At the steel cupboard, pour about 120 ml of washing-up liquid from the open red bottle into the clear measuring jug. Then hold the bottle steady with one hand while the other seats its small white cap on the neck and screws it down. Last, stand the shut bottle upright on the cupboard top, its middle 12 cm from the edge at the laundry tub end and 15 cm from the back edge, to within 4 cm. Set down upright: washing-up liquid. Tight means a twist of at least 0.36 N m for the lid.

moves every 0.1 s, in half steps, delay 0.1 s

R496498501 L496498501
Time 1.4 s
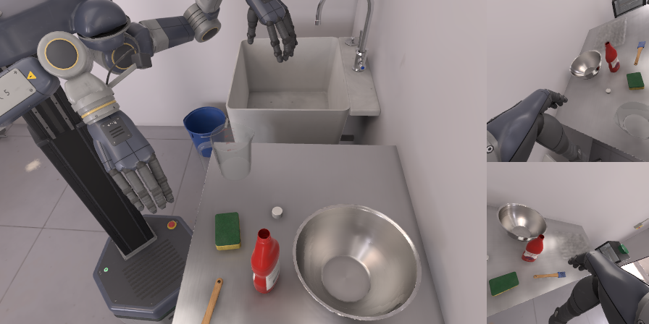C549 R449616343500600500562500422096t515488623i521606624m504606625r487607622l472604602e370581318 L506609437500600500438500578096t515512623i521394624m504394625r487393622l472396602e460616496

hold
Li501500500r500511501l500502501
Li502500500m501500500r500542494l502524507
Li502500500m502500500r502563467l506554496
Lr503549448l507560468
Ll504536455
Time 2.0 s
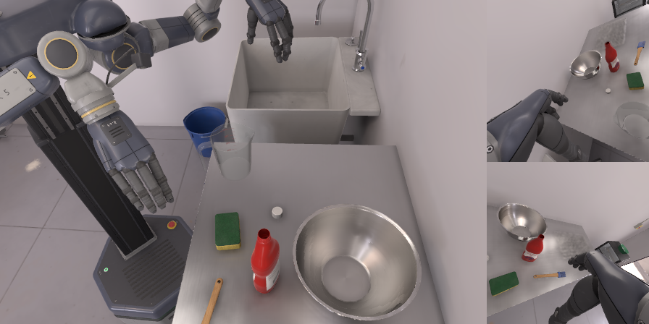C549 R449616343500600500562500422096t515488623i521606624m504606625r487607622l472604602e370581318 L506609437500600500438500578096t515512623i523394624m505394625r489452600l476440604e460616496

Ll501509466
Ll500499488
Rt500501500i500499500m500499500r500499500 Lt500499500i500502501m500501500r500499495l501499494
R499504498502500496500t500504501i500498501r500496500l500497501 L497502492500496500500t500491501i500512501m500509500
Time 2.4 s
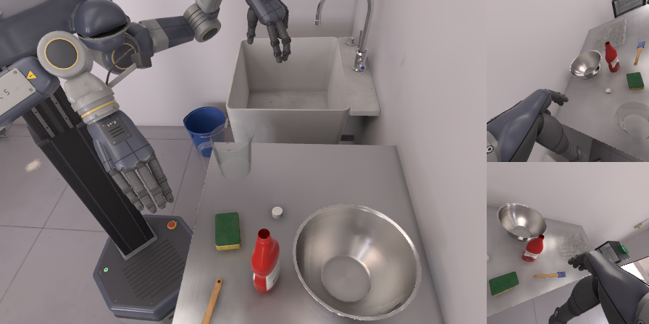C549 R449616343500600500562500422096t515488623i521606624m504606625r487607622l472604602e370581318 L506609437500600500438500578096t515512623i523394624m506394625r490461570l478462563e460616496

R501510494504502492500t500517504i500490503m500493501 L497506482500492500500t500489501i500514501m500512500
R504524488507504485500t500502501i500498501m500497500 L497514461500484500500t500486501i501511500m500512500
R508536480511508477500l501498501 L499522440499474498500t500488500i501510500m500512500
R512544475515508472500 L498528425499468498500t500495500i500504500m500506500
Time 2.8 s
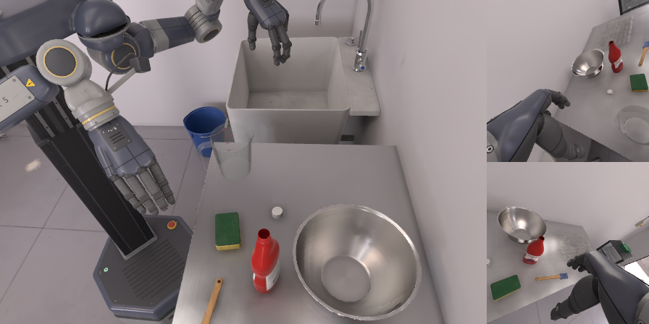C549 R451621341511599505559498420092t515494625i521601626m504602626r488603622l472601604e366587314 L507612429500600500428500570070t515496624i524412626m506409625r490460566l479461559e462617493

R514548475515508470500t500497499 L498530418500464500500t500495500i500504500m500505500
R513552476517510468500e463556472 L500530417500462500500t500495500i499500500m500501500e535482463
R513552476517510468500 L500530417499462498500t501486500i500505500m500505500r500499498l500500498
R514550478517510468500 L498532418499464498500t500496500i500502500m500503500r500499500l499500500
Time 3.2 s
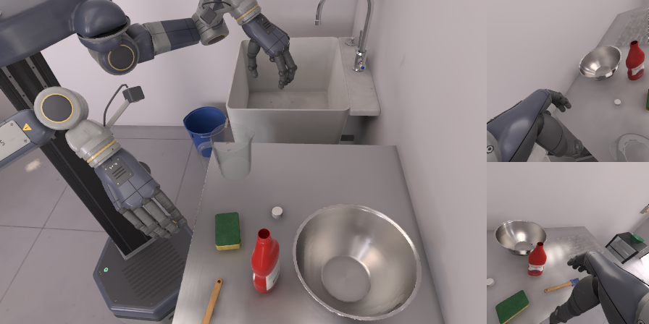C549 R456632335534593516553495415096t515492624i521602625m504603625r487603622l473599604e358599308 L508619410500600500412500547058t515488624i523415626m506414625r490460565l479461559e470614485

R514552478517510468500 L498532418500464500500t500489499i500507499m500508499r500500498l500500499
R514554475516510467500 L500536424500466500500t499506500i500499500m501500500r500500501l500500501
R514554475516508467500e463574497 L500544434499470498500t500507500
R514552478517508468500e465574503 L499554450499476498500
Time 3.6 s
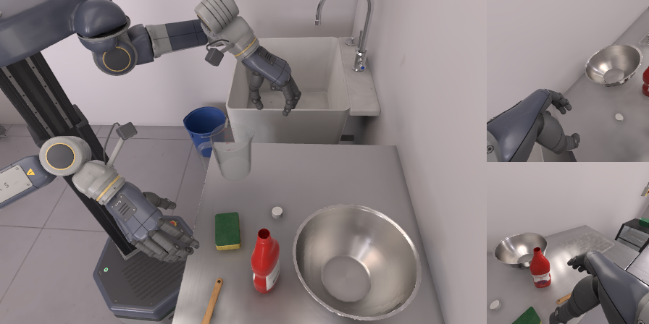C549 R460642331554581523546494412096t515491624i521602625m504603625r487603622l473599604e350616305 L508627395500600500404500526052t515485624i524418625m506418625r490460565l479461559e478612470

R514552478517510468500e469582512 L497564465500482500500t500503500
R521554481515510470500e476588522 L497572475500488500500
R527554483515510470500e486586529 L498574477500490500500
R536554485515510470500e498584538 L498574477499490498500e501532480
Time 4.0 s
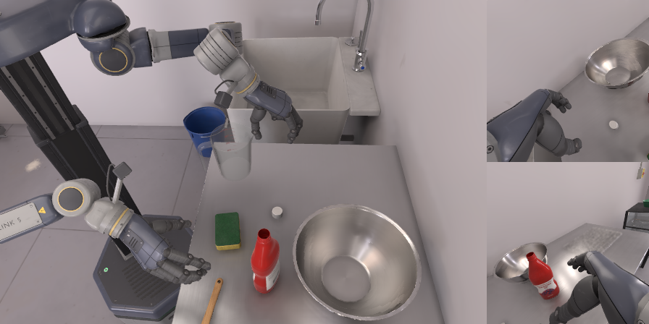C549 R466653326573563528539496408096t515491624i521602625m504603625r487603622l473599604e345634310 L508642387500600500401500514059t515491624i524416626m507416625r490459566l478461559e479619464

R544556489514508471500e510582549 L498574477499490498500e498532480
R547554491513508474500e518576556 L497574475500490500500e498534477
R547552494513508476500e526568560 L497574475500490500500e498534472
R537542496511508480500e524552554 L498574477500488500500e496534473
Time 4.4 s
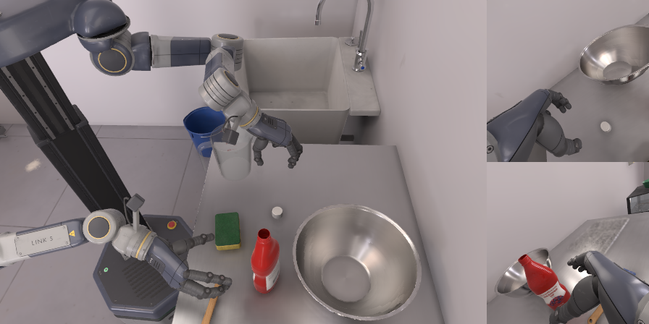C549 R476665324585543529533499406096t515491624i521602625m504603625r487603622l473599604e348651321 L509659382500600500400500506059t515491624i524416626m507416625r490459566l478461559e479626460

R523528498507506485500 L498574480500488500500e494534475
R510514497 L497570478499490498500e493534473
R502504499500502497500 L497566478499490498500e493530473
L497552482500492500500
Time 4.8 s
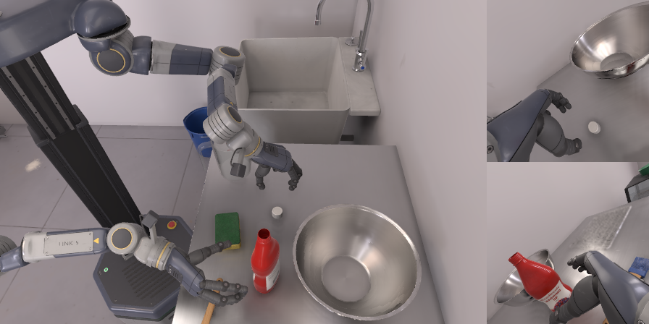C549 R482671324589535528530500405096t515491624i521602625m504603625r487603622l473599604e350656327 L509675377500600500400500497059t515491624i524416626m507416625r490459566l478461559e477633454

L497534490500496500500
L497518495500498500500
L497506500
hold
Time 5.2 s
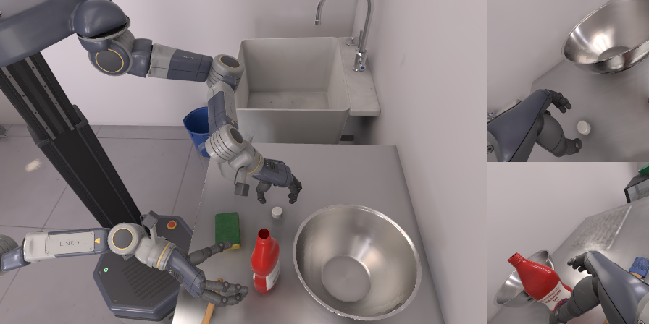C549 R482671324590534528530500404096t515491624i521602625m504603625r487603622l473599604e350656327 L509682374500600500400500494059t515491624i524416626m507416625r490459566l478461559e477636452

hold
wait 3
R494496499 L494496499
L494494499
hold
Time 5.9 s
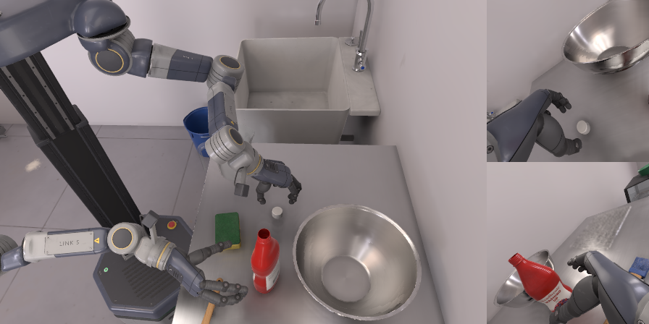C549 R481670323590534528530500404096t515491624i521602625m504603625r487603622l473599604e350656327 L509682374500600500400500494059t515491624i524416626m507416625r490459566l478461559e477636452

R496498501
hold
R498500501t500502501r500499500l499502500 L498502501t500495500i500504500m500505500
R511502505t500506501i500499500m500499500 L498512501
R523502508t500501500 L498522501t500495500i500504500m500505500
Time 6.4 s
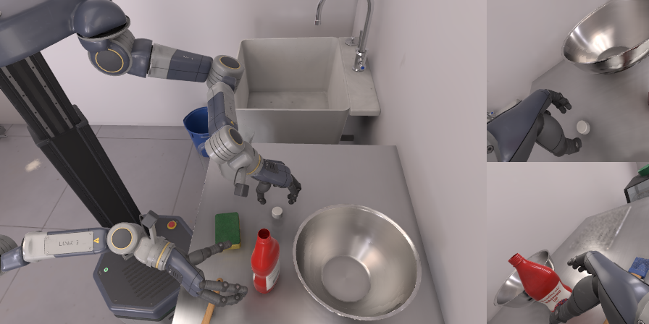C549 R483671324590534528530500404092t515494625i521601626m504602625r488602622l472601604e351656327 L509684374500600500400500494051t515487624i524420626m507421625r490459566l478461559e476636452

R538502512t500504501 L500534503t500496500i500505500m500504500
R549504517t500508502i500498501m500498500 L500542503t500496500i500503500
R550502519t500498499i500501500m500499500 L498542501t501486498i500507499m499507498r500500498l500500498e494512499
R546500516i500500499 L498534501t500497499i500503499m500502499r500501500l501500500
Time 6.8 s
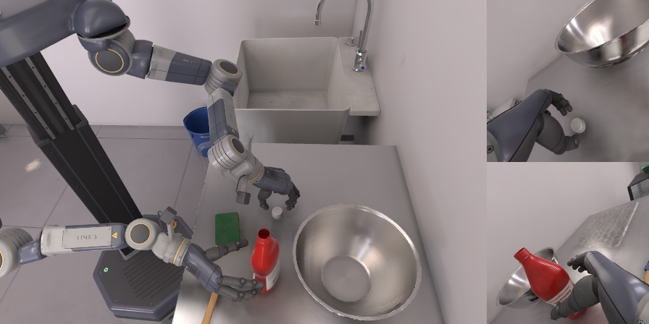C549 R494672327590534528530500405089t515497625i521601626m504601625r488602622l472601604e361654331 L509693375500600500400500494035t516477624i524426625m506427624r490459565l478461558e475640452

R544498513 L497524500t500503500i500499500m500498500r500500501
R538500512e545492532 L497514500l500500501
R530500511t500499500e535498532 L497506500m500498501
R517500510i500506498e523498523
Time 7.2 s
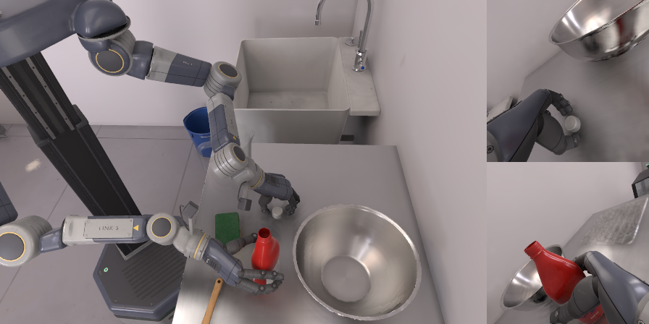C549 R503672330590534528530500405091t515493624i521597627m504601625r488602622l472601604e370652337 L509696374500600500400500494043t515482624i524424625m506423625r490460566l479461559e474641452

R506498505
Ri500507497
Ri500506497
Ri501506497
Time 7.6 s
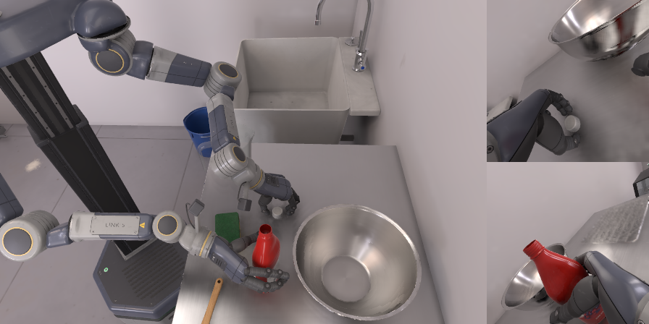C549 R503672330590534528530500404093t515493624i521601626m504601625r488602622l472601604e372651339 L509696374500600500400500494044t515483624i524424625m506423625r490460566l478461560e474641452

Rt500506500m500495500r500495500l500499501 Lt500495500i500505500m500505500
Ri500503499
Rt500505500m500495500r500495500l500497501 Lt500495500i500505500m500505500
Rt500505500m500495500r500495500l500496502 Lt500496500i500505500m500505500
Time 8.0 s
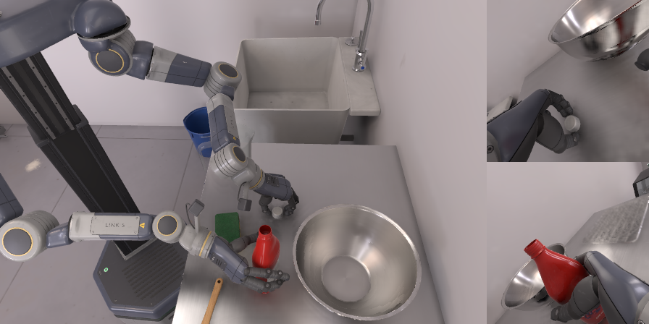C549 R503672330590534528530500404085t515499624i521602625m504596625r488597622l472598606e372651339 L509696375500600500400500494034t515478624i524429625m506428625r490460566l478461560e474641452

Rt500505500m500495500r500495500l500495502 Li500505500m500505500
Rt500505500m500495500r500495500l500495502 Lt500497500i500505500m500505500
Rt500505500m500495500r500495500l500497501 Lt500496500i500505500m500505500
Rt500505500m500495500r500495500l500493501 Lt500501500i500501500m500505500
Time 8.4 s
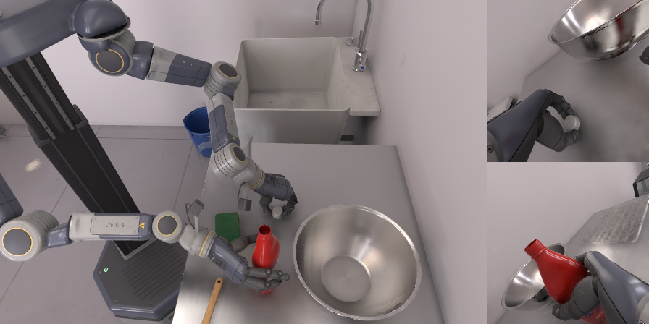C549 R503672330590534528530500404076t515504624i521602625m504589625r488590622l472592608e372651339 L509696374500600500400500494026t515475624i524434626m506435626r490460566l478461560e474641452

Rt500505500m500495500r500495500l500492501 Lt500499500i500502500m500501500
Rt500499500m500495500r500495500l500493501 Lt501488497i499506498m500504498r500500498l500500499
Rt500499500m500495500r500495500l500494500 Lt502477494i499511497m499508496r500500497l501500497
Rm500495500r500495500l500495500
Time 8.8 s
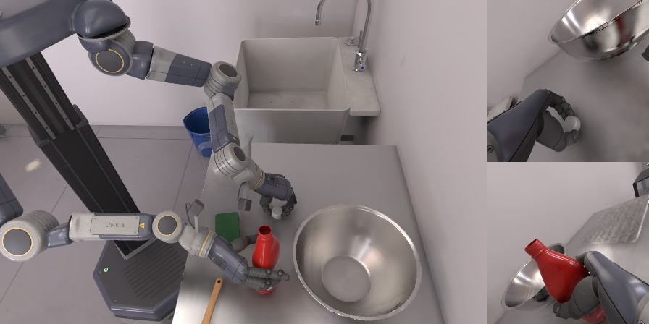C549 R503672330590534528530500404072t515505624i521603625m504583625r488584622l472583609e372651339 L509696375500600500400500494023t515474624i524435626m506436625r490460565l479461558e474641452

Rm500495500r500495500l500501500 Li498512496m500509496r500500497l501499497
Rm500495500r500495500 Lt502480494r500500497
Rm500495500r500495500 Lt502479494i498513496l500500498
Rm500495500r500495500 Lt502478493r500500497l500500498
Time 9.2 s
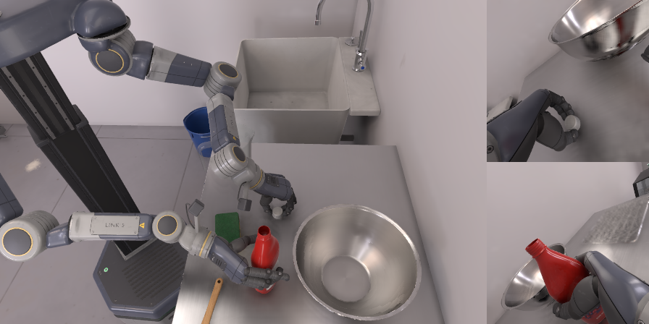C549 R503672330590534528530500404069t515505624i521603625m504576625r488576622l472584609e372651339 L509696375500600500400500494022t515474624i524436625m507437625r491460561l479460555e474641452

Rm500495500r500495500 Ll500500498
Rm500495500r500495500 Lr499500497l500499498
Rm500495500r500495500 Ll500499498
Rm500495500r499500500
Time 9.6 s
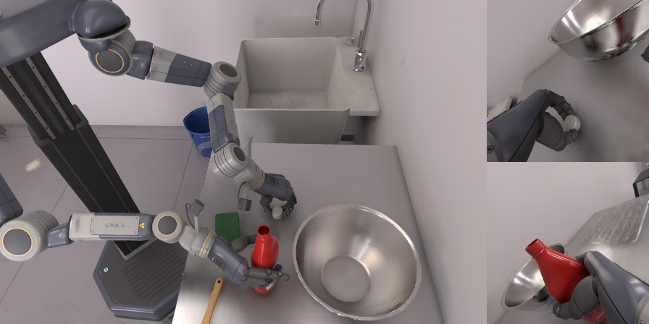C549 R503672330590534528530500404066t515505624i521603625m504569625r488571622l472584609e372651339 L509696374500600500400500494022t515473624i525435625m507437625r490460558l479459552e474641452

Rm500495500r500501500 Lt503478493m499509497r500499499l500499499
Rm500495500
Rm500495500
Rt500502500m500499500r500504500 Li497513496r500499499
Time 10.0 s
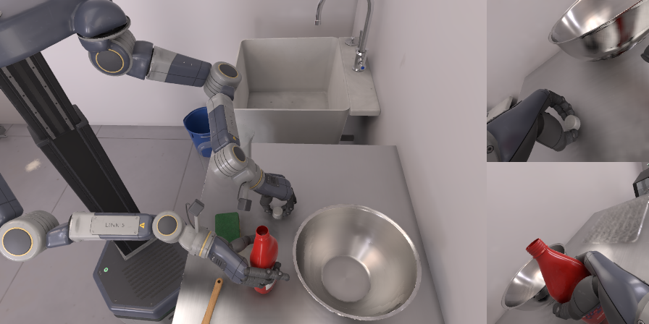C549 R503672330590534528530500404063t515505624i521603625m504564626r488573622l472584609e372651339 L509696375500600500400500494022t515473624i525435626m506437625r490459557l478459551e474641452

Rt500513500i500495502m500498499r500507500
Rt501524498i500489502m500495497l500499500
Rt502530496i500485503m500492496 Lt504477493i498514496m500510496r500498499
Ri500490502m500491496r500499500l500499500 Lt504476492i498515495
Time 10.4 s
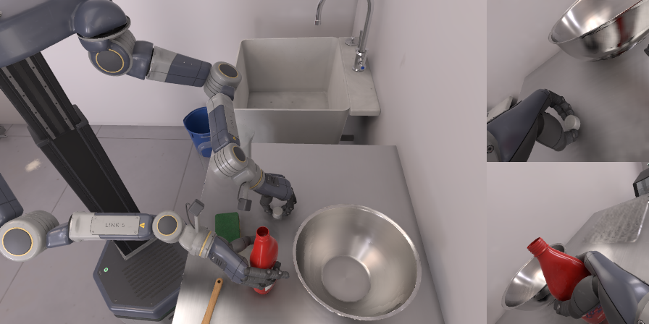C549 R503672330590534528530500404054t516511624i520595627m504565625r488579622l472583609e372652339 L509696375500600500400500494022t515473624i524435626m506437625r490458556l478459551e474641452

Rt501529495i500490501m500486496r500496499l500499500
Lt503476492
Ri500492501m501488496r500496500l500498500
R496496501i500496500m501488495r500497500 L496496501
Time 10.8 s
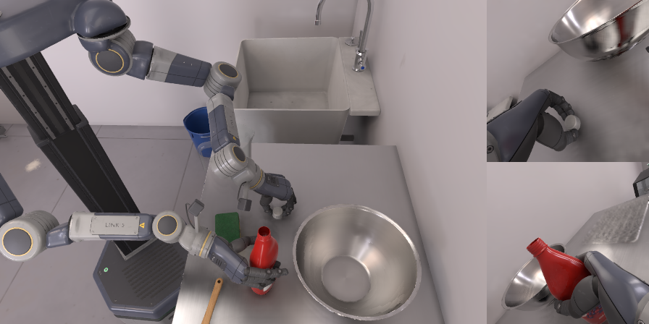C549 R503672330590534528530500404050t515511624i520591627m504563626r488575621l472582609e372652339 L509696375500600500400500494022t516473624i524435626m506437625r490457556l478459551e474641452

R496488501 L496486501
R498476501r500501500l500499500 L498472501
R497456502 L499454506497502500500
R493446507497502500500 L498444514494506499500e506480525
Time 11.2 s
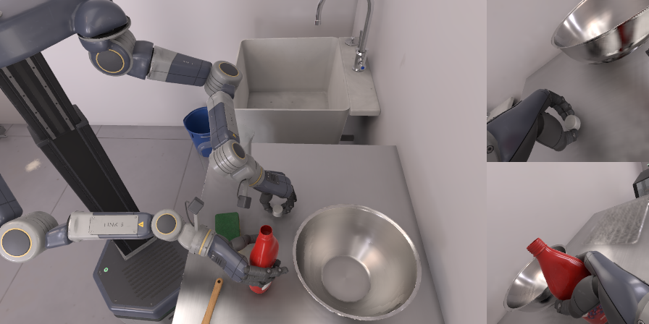C549 R503666330590534527529500404049t515512624i520590627m504563626r488574621l472581609e371651337 L509689375500600499400500495022t516473624i524435626m506437625r490457556l478459551e475640453

R483448524496504501500t502529494i500497501r500499500l500498500 L499446530489512498500e498482553
R471460545494504502500 L503454542483520500500
R460476568490508503500e490516510 L505464553478524501500
R452486585485510503500e492520520 L504468558476526500500
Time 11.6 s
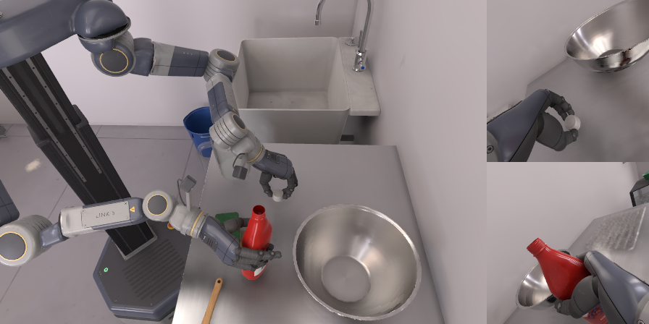C549 R498660339590537522525496403050t515512624i520592627m504563626r488573621l472580609e369652337 L510681383499599488400500508022t516473624i524435626m506437625r490457556l478459551e471637470

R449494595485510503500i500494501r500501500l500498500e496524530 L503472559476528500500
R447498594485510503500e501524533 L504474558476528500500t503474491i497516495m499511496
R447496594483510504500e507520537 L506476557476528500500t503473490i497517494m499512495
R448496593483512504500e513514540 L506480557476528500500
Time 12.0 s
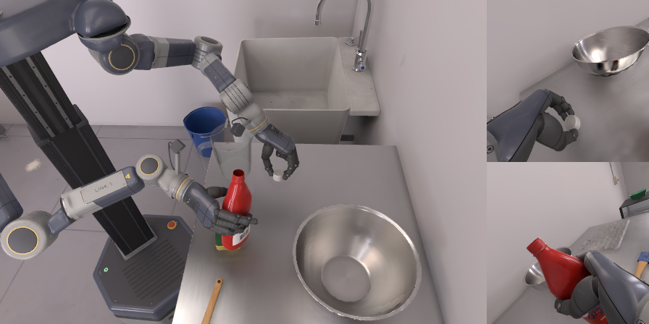C549 R487659359591541510518485403050t515512624i520592627m504563626r488574621l472580609e368658344 L512675395494595470404504529022t516473624i524435626m506437625r490457556l478459551e456637490

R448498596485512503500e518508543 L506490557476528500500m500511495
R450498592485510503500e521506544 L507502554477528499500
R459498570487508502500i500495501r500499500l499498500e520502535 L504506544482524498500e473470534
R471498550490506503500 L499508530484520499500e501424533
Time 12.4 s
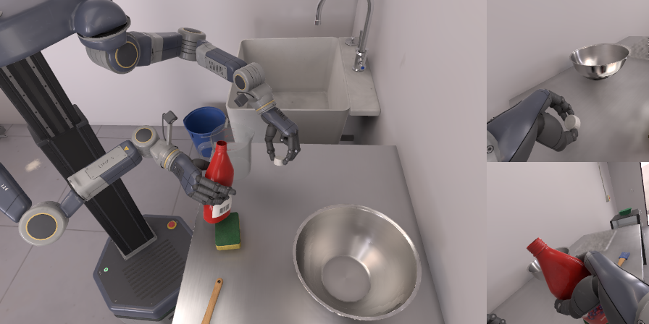C549 R477660377590544499511475404050t515512624i520592627m504562626r488574621l472579609e372659352 L513675406487589456412510546021t516473624i524435626m506437625r490457556l478459551e446632501

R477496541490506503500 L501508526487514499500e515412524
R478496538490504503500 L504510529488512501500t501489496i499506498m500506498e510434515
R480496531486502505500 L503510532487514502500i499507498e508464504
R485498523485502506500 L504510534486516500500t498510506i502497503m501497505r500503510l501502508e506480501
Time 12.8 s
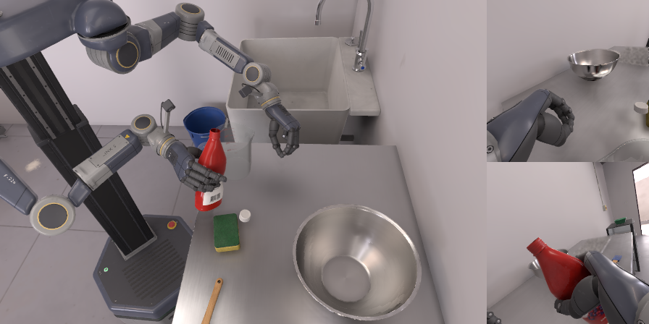C549 R472659385589545492508467406050t515512624i520593627m504562626r488573621l472579609e375659357 L514677412482585450417514554000t517454619i522445623m506449621r490457556l478459551e448617504

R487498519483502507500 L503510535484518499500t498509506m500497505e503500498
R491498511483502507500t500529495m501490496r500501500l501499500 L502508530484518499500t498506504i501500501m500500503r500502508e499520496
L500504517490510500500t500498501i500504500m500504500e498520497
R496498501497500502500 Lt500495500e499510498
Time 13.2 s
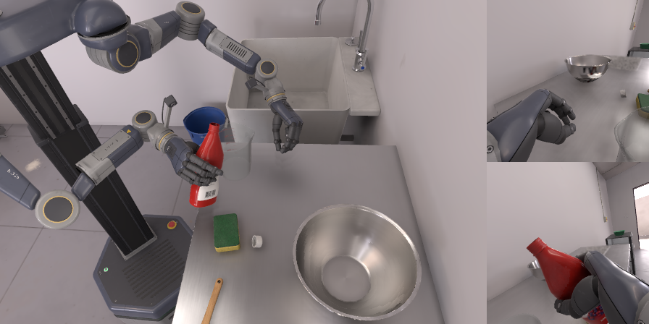C549 R471660387587548486508458410051t515512624i520593627m504562626r488574621l472579609e377658359 L515680419477579444423521561000t515461624i524445625m506448625r490460566l479461559e448619504

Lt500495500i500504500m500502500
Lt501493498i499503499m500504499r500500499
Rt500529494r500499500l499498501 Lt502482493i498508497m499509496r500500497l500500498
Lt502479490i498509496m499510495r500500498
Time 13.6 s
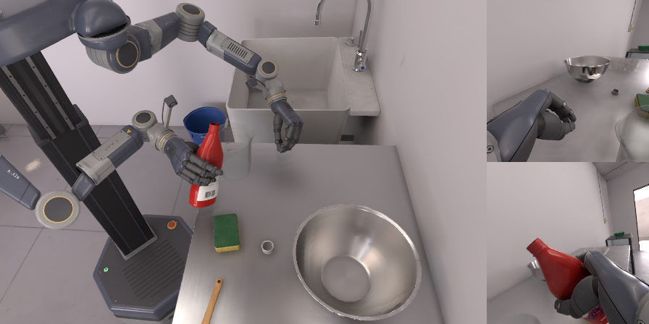C549 R471660387587548486509458410050t515512624i520592627m504562626r488574621l472579609e377658359 L515679418476579444424520561000t515456624i523449625m506450625r490460564l479461558e448619504

Lt501489496i500499501m499508495r500500498
Rl500499500 Lt500513503i501480504m498513480r500500499
Lt499534504i497462503m498512463r500500501
Lt497552500i493454498m499503458r500500502l500500502
